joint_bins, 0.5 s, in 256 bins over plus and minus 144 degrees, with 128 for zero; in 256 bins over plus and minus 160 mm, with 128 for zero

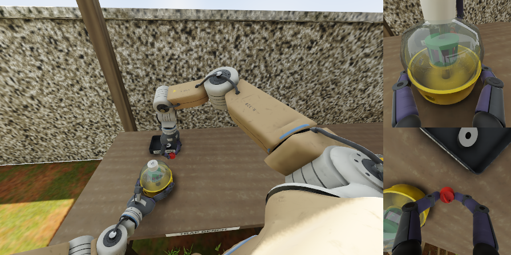R joints 106 21 -123 69 -68 22 -129, 492 -279 63, 1 0 -100, -4 -100 0, 25, tips 0 -21 145, 0 20 146. L joints 81 -10 -147 84 37 -42 -172, 426 -153 37, 55 -78 -29, -82 -58 0, 126, tips 0 67 147, 0 -76 146. Torso joints 455. Base. Head -41 35. Camera 93 -60 542, 62 -54 -58, -66 -75 0

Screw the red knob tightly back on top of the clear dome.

139 124 130 136 124 135 114 21 128 128 128 128 128 128 128 128 128 128 128 128 128 224 128 128 128 128 128 128 128 128 128 128 128 128
